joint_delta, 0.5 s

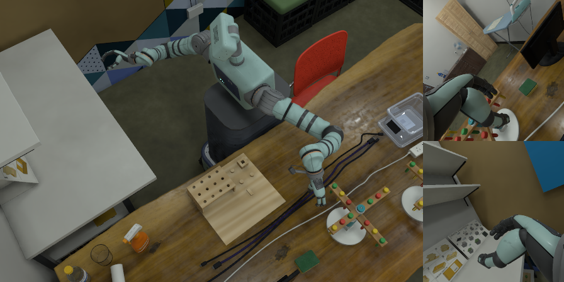R joints 26 50 8 132 135 108 -92, 525 -428 349, 97 -4 -23, -1 -99 15, 42, tips 13 12 104, 18 67 105, 3 67 105. L joints -40 71 84 108 109 -138 106, 207 677 333, 0 1 -100, -19 -98 -1, 45, tips 13 -10 105, 17 -68 106, 4 -67 105. Torso joints 196. Base. Camera 849 931 1809, -28 -41 -87, -80 60 -3

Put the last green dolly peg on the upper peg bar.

R501501501501501501499501i500500500m500500500 L494503505503515495512500t500500500 B500500500
